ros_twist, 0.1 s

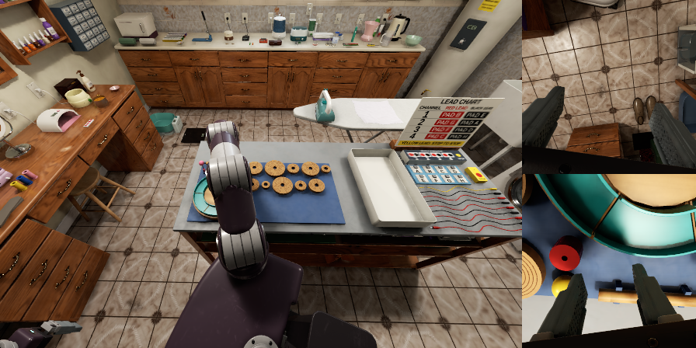R 359 -621 84, 8 -10 -99, 80 59 0, 51. L 419 173 220, 0 0 -100, 0 100 0, 94. Base. Head -69 52. Camera -31 -72 849, 22 -57 -79, -93 -36 0

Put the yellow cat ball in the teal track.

right_twist: {linear: {x: -0.105, y: -0.162, z: -0.033}, angular: {x: -0.11, y: -0.14, z: 0.99}}
right_gripper: {position: 0.051}
left_twist: {linear: {x: 0.000, y: 0.000, z: 0.000}, angular: {x: 0.00, y: 0.00, z: 0.00}}
left_gripper: {position: 0.094}
cmd_vel: {linear: {x: 0.000, y: 0.000}, angular: {z: 0.00}}
head: {pan: 0.00, tilt: 0.00}
